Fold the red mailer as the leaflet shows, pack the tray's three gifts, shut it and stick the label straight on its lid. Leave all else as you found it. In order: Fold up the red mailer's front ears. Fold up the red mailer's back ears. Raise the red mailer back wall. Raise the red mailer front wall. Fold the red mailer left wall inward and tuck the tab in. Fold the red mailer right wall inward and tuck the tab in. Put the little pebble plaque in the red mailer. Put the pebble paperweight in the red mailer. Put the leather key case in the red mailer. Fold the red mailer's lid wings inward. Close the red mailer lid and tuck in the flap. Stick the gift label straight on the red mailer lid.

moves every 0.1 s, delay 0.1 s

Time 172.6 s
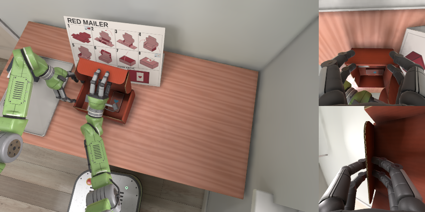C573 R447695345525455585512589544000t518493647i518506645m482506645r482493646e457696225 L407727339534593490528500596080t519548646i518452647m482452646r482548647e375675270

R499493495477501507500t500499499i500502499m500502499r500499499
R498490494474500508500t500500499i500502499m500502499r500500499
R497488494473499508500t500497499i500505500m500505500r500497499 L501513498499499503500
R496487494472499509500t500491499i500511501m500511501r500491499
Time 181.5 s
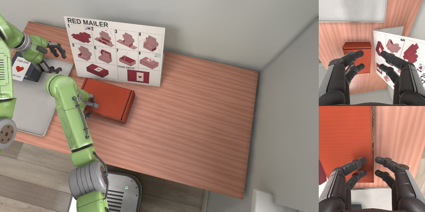C573 R424720316500600501473501404010t519485644i518510643m482510643r482483644e451669243 L403684355523597512524482595038t519527646i518473646m482474646r482527646e377658278

R490480505515496499500i500519507 L502481506505499502500
R495494502m500517506 Lm500497501r500502501
Rt500496501
L500501500
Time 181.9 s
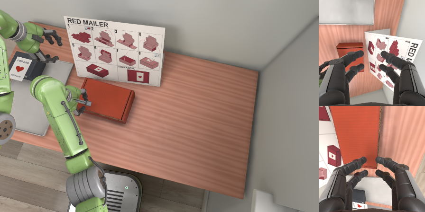C573 R421709318500599516477516404023t519480647i518518646m482518646r482481646e450668239 L404674359520596521523475594039t519528646i518473646m482473646r482527646e379654281

Rr500499500 L500500500
hold
R500500498
hold
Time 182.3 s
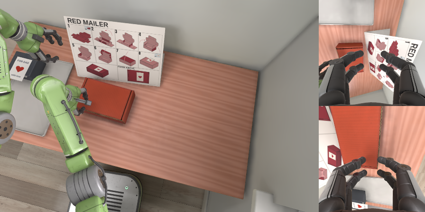C573 R421709318500599516477516404026t519479647i518521646m482521647r482479647e450668239 L404675359520596521523475594039t519528646i518473646m482472647r482528647e379654281

hold
R500499500501500500500 L500499499
R496496503507498500500 L500495502
R491493505514496500500 L500492505501500500500
